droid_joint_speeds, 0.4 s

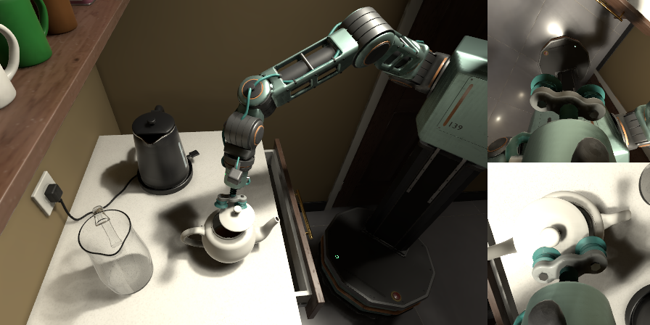R joints 121 10 -27 63 -38 -32 142, 722 -404 1072, 37 13 -92, 70 -69 19, 0. L joints 167 -6 60 78 60 -82 152, 381 -50 1409, 3 -8 -100, -46 -89 6, 40. Torso joints 737. Camera 1023 -141 1633, -55 -42 -72, -63 77 3

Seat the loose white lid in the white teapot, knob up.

[-0.18, 0.11, 0.08, -0.24, 0.03, -0.05, -0.01, 1.00, 0.00, -0.01, 0.00, -0.01, 0.00, 0.00, 0.00, 0.00, 0.000]
